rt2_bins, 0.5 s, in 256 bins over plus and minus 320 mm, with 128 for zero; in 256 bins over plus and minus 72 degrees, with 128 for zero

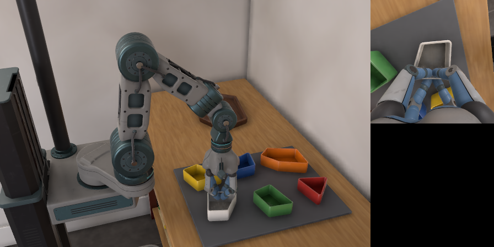R 402 -168 49, -3 -7 -100, -44 90 -5, 5, tips 0 -12 156, 12 0 157, 0 12 156, -12 0 157. Base. Camera 108 -991 834, 20 83 -52, 97 -25 -4

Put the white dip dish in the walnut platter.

0 129 132 147 128 128 128 255 128 129 127 127 128 126 128 126 126 129 128 126 128 128 128
